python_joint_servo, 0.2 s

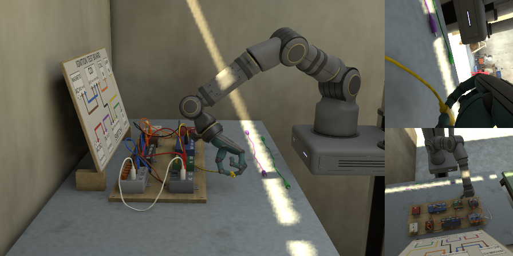R joints -37 56 -23 76 49 92 165, 402 254 46, -4 47 -88, -100 -9 0, 3, tips 15 26 90, 17 46 93, 5 37 53. Torso joints 522. Base. Camera 504 1353 470, 1 -97 -26, -100 -1 1
arm.servo_j([-0.653, 0.983, -0.408, 1.326, 0.854, 1.605, 2.886])
arm.gripper.move(0.003)
arm.move_thumb(0.015, 0.026, 0.090)
arm.move_index(0.017, 0.046, 0.093)
arm.move_middle(0.005, 0.037, 0.053)
torso.move(0.522)
base.move(0.000, 0.000, 0.000)

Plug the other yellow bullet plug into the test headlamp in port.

arm.servo_j([-0.713, 0.968, -0.429, 1.488, 0.880, 1.463, 2.929])
arm.gripper.move(0.000)
arm.move_thumb(0.016, 0.036, 0.085)
arm.move_index(0.018, 0.035, 0.085)
